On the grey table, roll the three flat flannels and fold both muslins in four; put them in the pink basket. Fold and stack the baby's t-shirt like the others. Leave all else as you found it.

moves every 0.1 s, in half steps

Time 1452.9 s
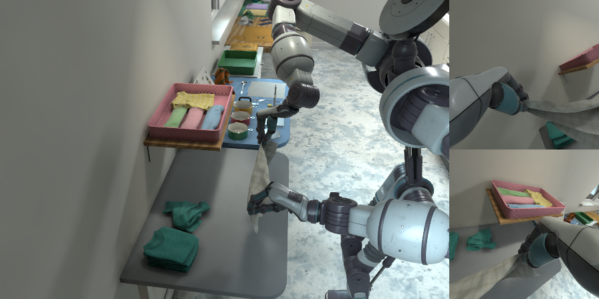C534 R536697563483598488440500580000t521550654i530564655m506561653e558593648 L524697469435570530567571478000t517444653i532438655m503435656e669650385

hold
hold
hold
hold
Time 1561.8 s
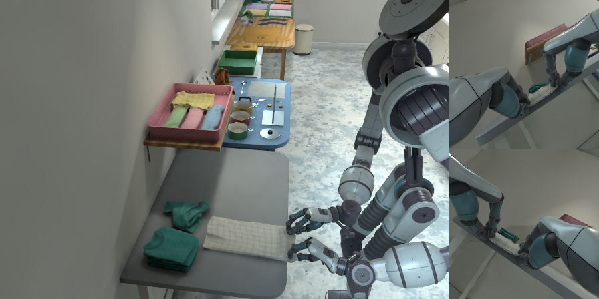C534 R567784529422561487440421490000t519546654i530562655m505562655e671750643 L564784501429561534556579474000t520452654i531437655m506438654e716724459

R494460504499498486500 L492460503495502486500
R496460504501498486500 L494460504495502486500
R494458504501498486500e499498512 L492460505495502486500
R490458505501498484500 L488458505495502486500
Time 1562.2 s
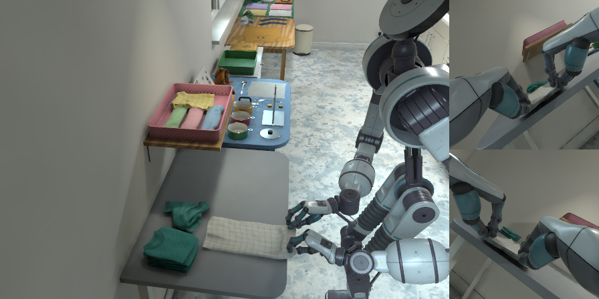C534 R566776529429569486432427489000t519546654i530562655m505562655e672749645 L562776501436569533563572471000t520451654i531437655m506438654e714717445

R484458507499498482500 L484458507495502484500
R482458507499500480500 L482456507495500480500
R480456507500500478500 L480456507494500478500
R478456507500500478500 L478456507495500480500
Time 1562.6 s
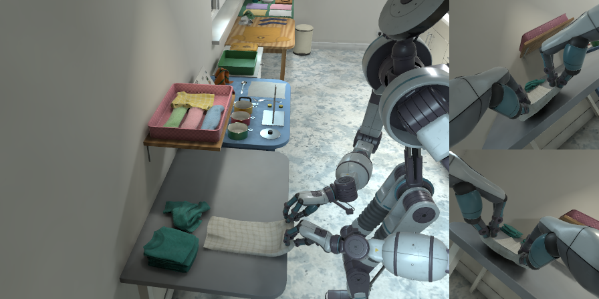C534 R563768531439578486423437489000t519546654i530562655m505562655e670749645 L560768503446578531572562468000t520451654i531437655m506438654e703709425

R476456508500500478500e460502499 L475456510495500480500
R477456510498500478500 L475456510495500480500
R477456510498500478500 L475456510494500478500
R477458510500500478500 L477458510493500478500
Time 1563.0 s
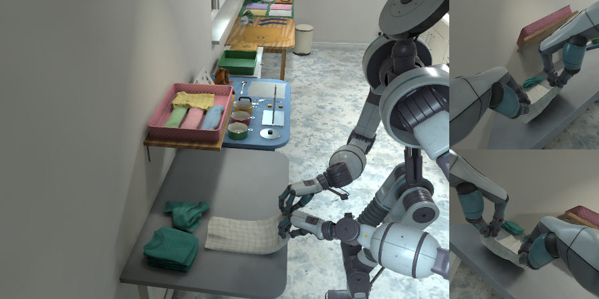C534 R559759533452586485414450489000t519546654i530562655m505562655e662750644 L555759505458586528580550466000t520451654i531437655m506438654e683699407

R476456508500500478500 L475456510493500478500e377438426
R476454508500500478500 L475456510495502480500e377436438
R477454510498500478500 L475456510495500480500e382436448
R476456508498500478500 L477454510495500480500e391440461
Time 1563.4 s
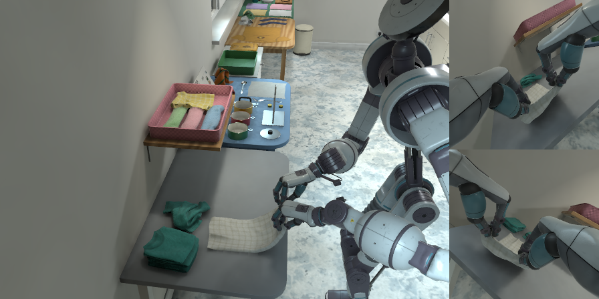C534 R555751534465593485408463489000t519546654i530562655m505562655e652751641 L551751506471593524586536464000t520451654i531437655m506438654e659687395

R477454510498500478500 L477454510494498478500
R476456508500502478500e438498472 L476456508494498478500
R476454508500502478500 L474456508497500480500
R474454508500502478500 L476456508497500480500
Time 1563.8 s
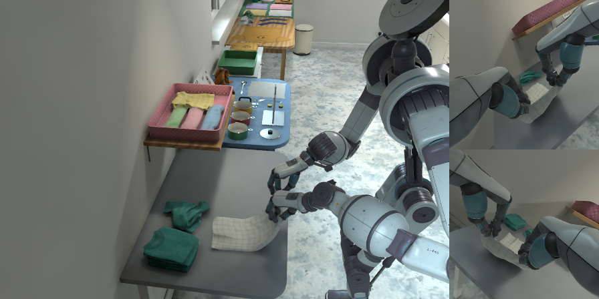C534 R551742536479597485403477490000t519546654i530562655m505562655e640750635 L547742508484597521590522464000t520451654i531437655m506438654e639676390

R477456510498500478500 L476456508494498478500
R476456508499500480500e436490468 L477454510494498478500
R477456510499502480500e421480483 L477454510495500480500
R478456507498502478500e408470496 L476456508497500480500
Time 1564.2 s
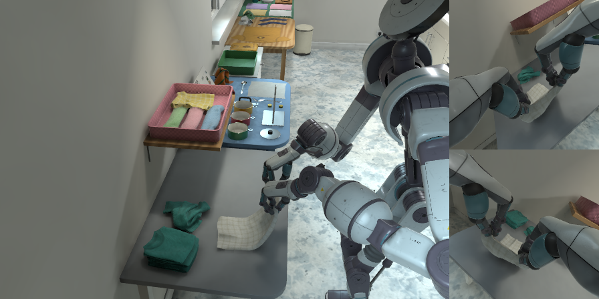C534 R547733537493598484401491491000t519546654i530562655m505562655e627748629 L543733510499599517593508464000t520451654i531437655m506438654e627674391

R478456507498502478500e404462505 L478456507497498480500
R480454507501500480500e408458506 L480456507497498480500
R486454507499500484500e417458512 L488456507497500484500
R492454505499500486500e425456517 L492456505497500488500
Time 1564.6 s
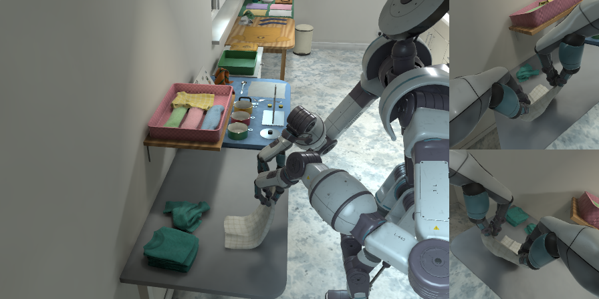C534 R543724539506598483400505491000t519547654i530562655m505562655e609740631 L540724511511598515593495464000t520451654i531437655m506438654e618677394

R496456504499500488500e431456519 L496458504497500490500
R496454502499500490500e435454519 L496454504497500490500
R498458502499502490500e439454520 L498458502499500490500
R498456502499502490500e441452520 L498456502499500492500
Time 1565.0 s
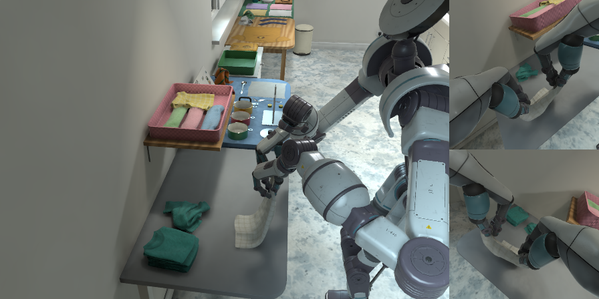C534 R543716539513598483401512492000t519547654i530562655m505562655e596731635 L540715512518597513593488465000t520451654i531437655m506438654e612678396

R500454502497500492500e443452520 L498456502497498492500
R500456504497500490500e447452518 L498456502497498490500
R500456504497500490500e447450518 L500458504499500490500
R498454502499500490500e449444516 L498456502499500490500
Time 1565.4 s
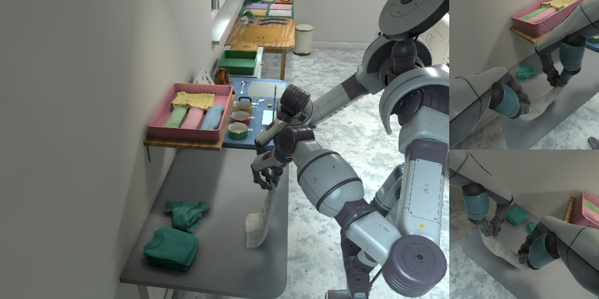C534 R543707540519596481402517492000t519547654i530562655m505562655e584721639 L540707512523596513592482465000t520451654i531437655m506438654e606678398

R498456502499500490500e451444517 L500458502499500490500
R498456502499502490500e453442517 L500456502497500490500
R500456502497502490500e455442519 L500458502497500490500
R500456502497500490500e459440519 L498456504497500492500
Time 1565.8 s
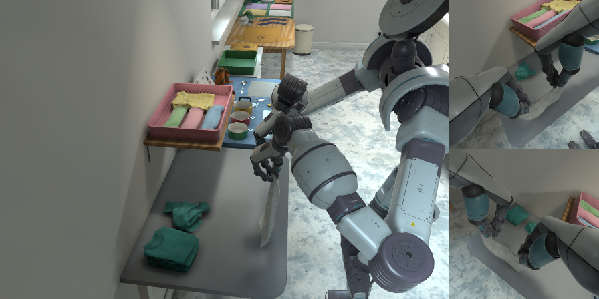C534 R544698540525595481403524493000t519547654i530562655m505562655e575709642 L540698512530595512591476466000t520451654i531437655m506438654e600678401

R498456504499500490500e461440519 L498456502499498492500
R498458502499500492500e465442518 L498458502499498492500
R500472500e477462512 L500474500500500494500
Re492486507
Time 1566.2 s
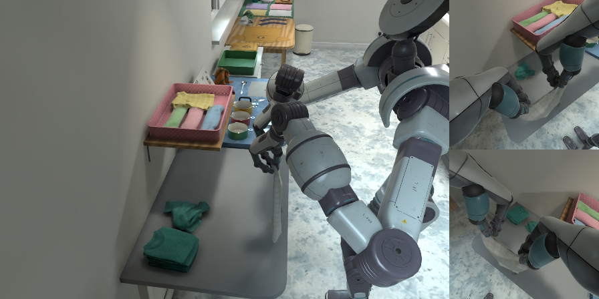C534 R544690540529594480404528492000t519547654i530562655m505561655e568698646 L540690513534593512590472467000t520451654i531437655m506438654e594677403

L500500500
hold
R500500500500500498500
hold
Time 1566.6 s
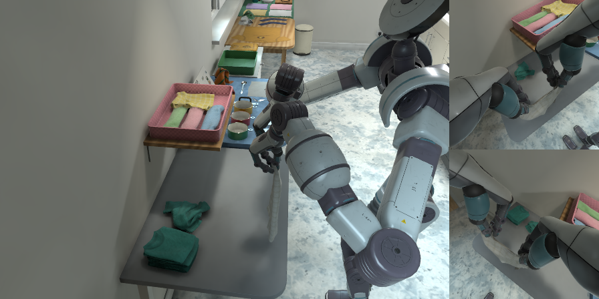C534 R544690540530593480405529492000t519547654i530562655m505561655e568698646 L540690513534593511590471466000t520451654i531437655m506438654e594678404

L500500500
hold
hold
hold
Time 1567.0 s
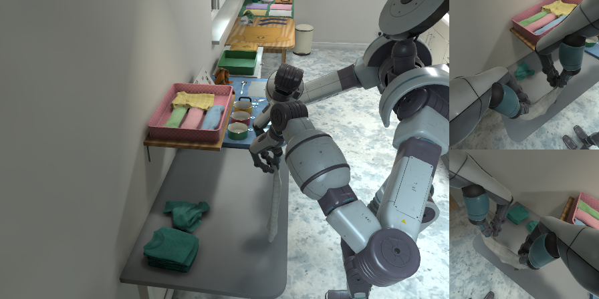C534 R544690540530593480405529492000t519547654i530562655m505561655e568698646 L540690513534593511590471466000t520451654i531437655m506438654e594678404

hold
hold
hold
hold
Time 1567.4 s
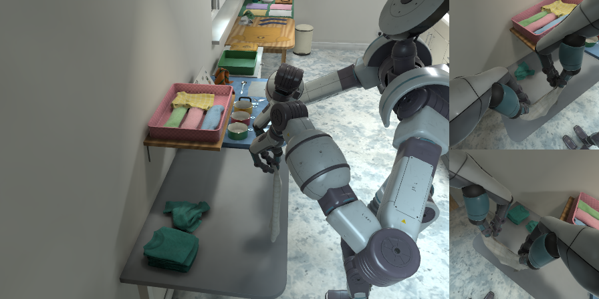C534 R544690540530593480405529492000t519547654i530562655m505561655e568698646 L540690513534593511590471466000t520451654i531437655m506438654e594678404

hold
hold
hold
hold
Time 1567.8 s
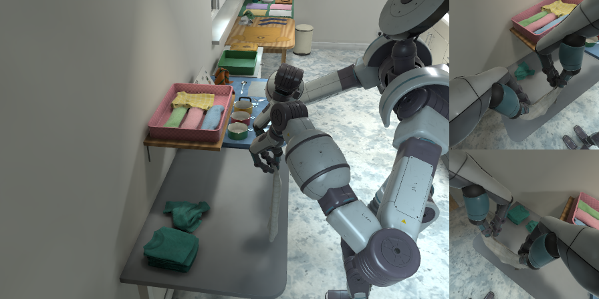C534 R544690540530593480405529492000t519547654i530562655m505561655e568698646 L540690513534593511590471466000t520451654i531437655m506438654e594678404

hold
R500512500500500502500e502488522 L500514500
R498526500498500504500e503478540 L500528500500500502500
R496532502498500506500e503478544 L498532500500500504500
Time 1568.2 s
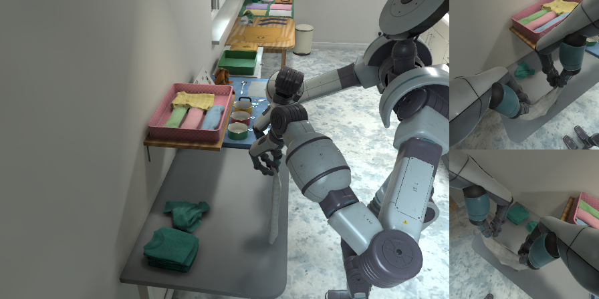C534 R543693540528594480404527492000t519547654i530562655m505561655e568696649 L540693513534594511590472466000t520451654i531437655m506438654e595678403

R494528502e504484534 L494528500502500506500
R490522503500500506500e504484528 L488522501503500508500
R484516503501500508500e504480528 L484518501503500508500
R480514503501500508500e502478526 L480516501503500508500
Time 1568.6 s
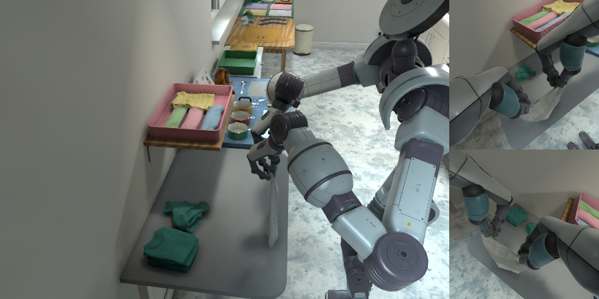C534 R541698541524595480403523492000t519547654i530562655m505561655e569692656 L537698513529595513591477466000t520451654i531437655m506438654e598679402

R476510506499500508500e500476526 L478512504503500508500
R476512506499500508500e498476526 L476510504501500508500
R476512504499500508500e500480522 L476514504501500508500
R476514504501500510500e503490516 L476514502501500510500
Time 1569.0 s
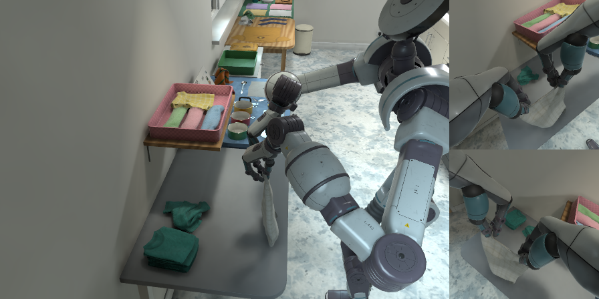C534 R536700542519596480402517492000t519547654i530562655m505561655e568688660 L532700514524596514592482466000t520451654i531437655m506438654e598682403

R476516504501500510500e507498512 L478518502503500510500
R478522504501500508500 L478522502503500510500
R478522504501500508500 L478522504501500510500
R478522504501498510500 L478522504501502508500
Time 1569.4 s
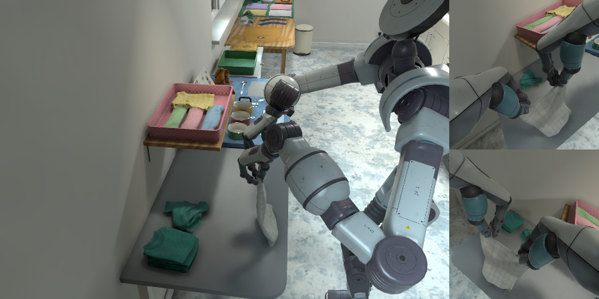C534 R531704542513597481401512492000t519547654i530562655m505561655e570688662 L527704515518597515593488465000t520451654i531437655m506438654e600684403

R478524504501498510500 L478524504501502508500
R478522504501500510500 L478524502501500510500
R478524504501500508500 L478524504503500510500
R478526504501500510500 L480524501503500510500
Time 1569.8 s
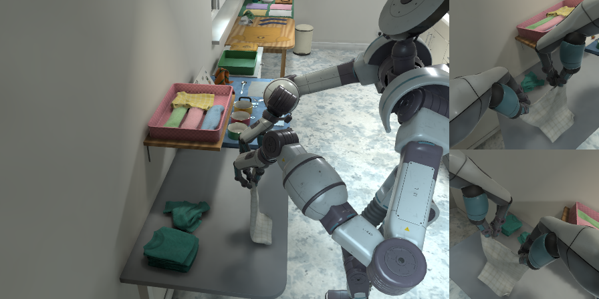C534 R526709543507598482401506491000t519547654i530562655m505561655e571690663 L522709515512598516593494464000t520451654i531437655m506438654e601686404

R478526506501500510500 L478526502501500510500
R478524504501500510500e516524503 L478526504501500510500
R478526504501500510500e518526501 L478528504503500510500
R480528503501500510500 L478526502503500510500
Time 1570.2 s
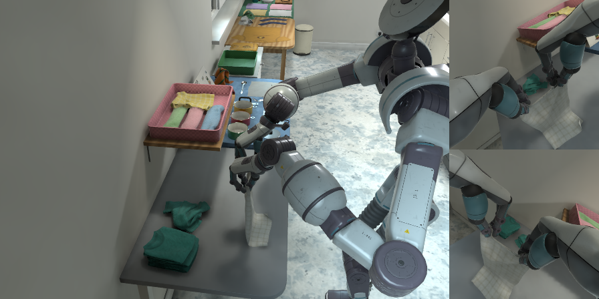C534 R521715544500598483400499491000t519547654i530562655m505561655e574694664 L518715516506598517593501464000t520451654i531437655m506438654e603689405

R478526504501500510500 L480526501501500510500
R478526504501500510500 L480526501501500510500
R478528504501500510500 L478528502501500510500
R478526504501498510500 L478528502503502510500
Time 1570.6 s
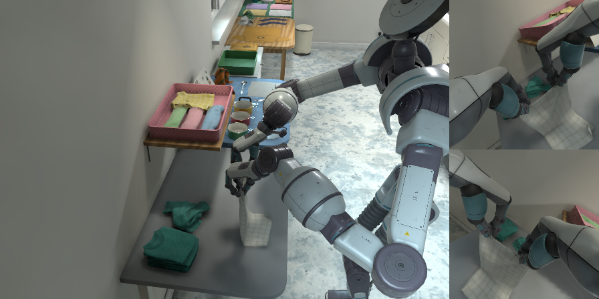C534 R517720544494598483401492491000t519547654i530562655m505561655e577696665 L513720517499598518593507464000t520451654i531437655m506438654e605693406

R478526506501498510500 L478528504503502510500
R478526506499500510500 L478526504501500510500
R480528503499500508500 L478528504501500510500
R480528505501500508500 L480528501503500510500
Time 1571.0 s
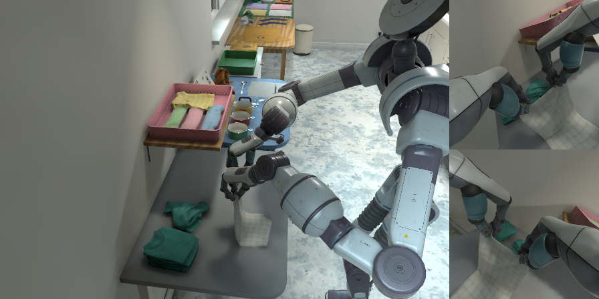C534 R512725545488598483401486490000t519547654i530562655m505561655e579699666 L508726518493598519592514463000t520451654i531437655m506438654e606696408

R478528504501500510500e506506506 L478528502503500508500
R478528504501500510500 L478528502501500508500
R478528504501500510500 L478530502501500510500
R478528506501500510500 L478528502501500510500
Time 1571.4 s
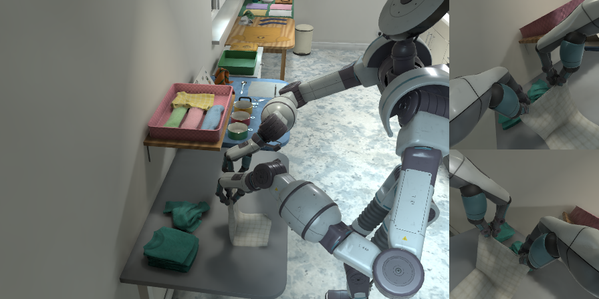C534 R507731546482597484403480490000t519546654i530562655m505561655e580700666 L504731518487597520591519464000t520451654i531437655m506438654e608700409

R478528506501500508500 L480528501501500510500
R480528503501500508500 L480528501503500510500
R478528504501500508500 L478530502503500510500
R478530504501500510500 L478530502501500508500
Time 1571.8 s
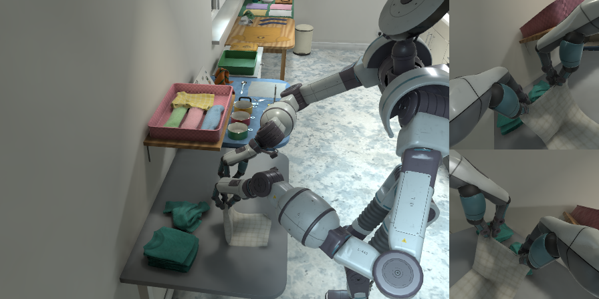C534 R502737546476596485404475490000t519546654i530562655m505561655e582703666 L499737519482596522590526464000t519451654i531437655m506438654e610705412

R478528506501500510500 L478528502501500508500
R480530505501500510500 L478528502501500510500
R480528505501498510500e508508501 L478528502501500510500
R478528504501498510500e508506501 L478528502501500510500t506466485
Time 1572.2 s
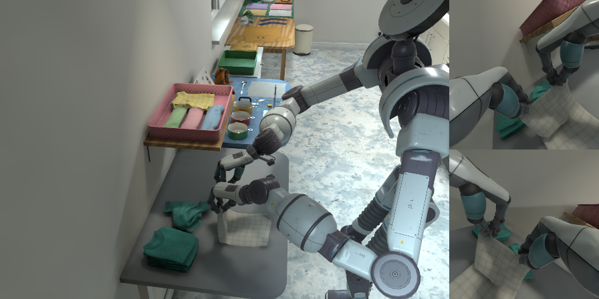C534 R498743547470594485406468489000t519546654i530562655m505561655e584706665 L494743519476594523588531464000t519451654i531437655m506438654e611709415

R478526504501500508500e508508499 L480528501503500508500
R486518503 L486520499
R496508502 L496508498500500502500
hold
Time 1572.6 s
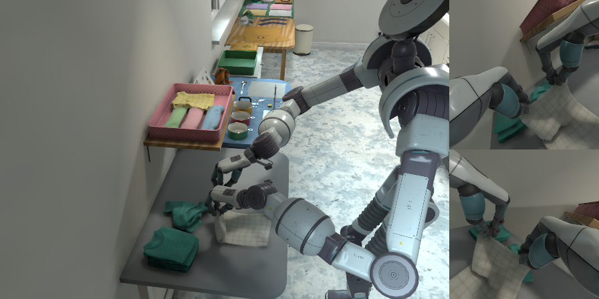C534 R495745547468594485407466489000t519546654i530562655m505561655e585707665 L492746520473593524587534464000t519451654i531437655m506438654e611711417

hold
hold
hold
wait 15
R512506501500500502500 L510506499500500502500
